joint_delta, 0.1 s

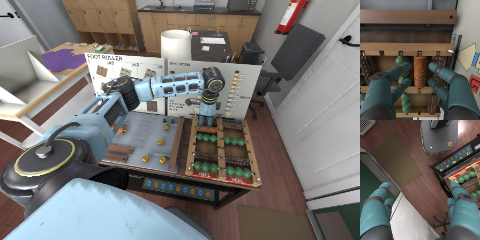R joints 122 84 -91 132 114 -110 -29, 316 -302 263, 0 0 -100, 16 99 0, 112, tips 19 -66 131, 19 66 131, -19 66 131, -19 -66 131. L joints 75 39 -75 94 -101 96 77, 503 158 92, 0 0 -100, 92 40 0, 33, tips 19 24 130, 19 -25 131, -19 -26 131, -19 25 131. Torso joints 611. Base. Head 33 49. Camera 119 41 549, 55 36 -75, 55 -84 0

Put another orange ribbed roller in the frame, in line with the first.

R500499500500500500500500 L489617520586525507471502t500501500i500500500m500500500r500501500 B500500500
